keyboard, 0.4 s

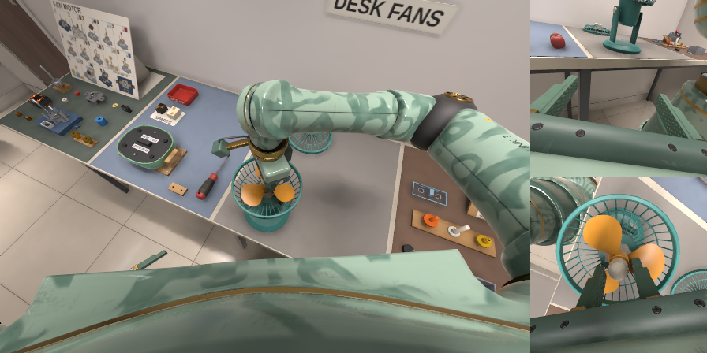R 5 412 224, 0 100 1, -34 -1 94, 38. L -262 614 37, 80 7 59, 59 4 -80, 110. Base. Camera 624, 0 87 49, 100 0 0

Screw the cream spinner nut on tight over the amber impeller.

-
